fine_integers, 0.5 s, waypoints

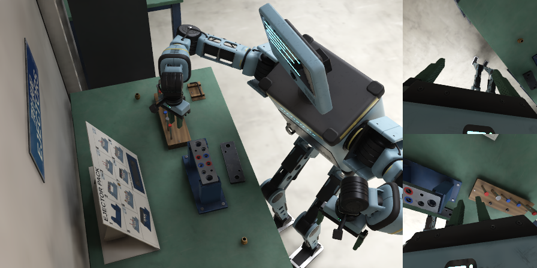R 455 -332 179, 0 0 -100, 22 -98 0, 27. L 387 372 278, -1 0 -100, 17 -99 0, 110. Base. Camera 1078 646 1510, -38 -51 -77, -79 62 -1
45533,-33158,17924,-31200,-3451,9,2696,38741,37204,27767,-31276,-2650,145,11000,0,0,0

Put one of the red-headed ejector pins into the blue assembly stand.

45222,-38132,15440,-31401,960,29,2696,38749,37197,27750,-31269,-2651,148,11000,2,2,-1
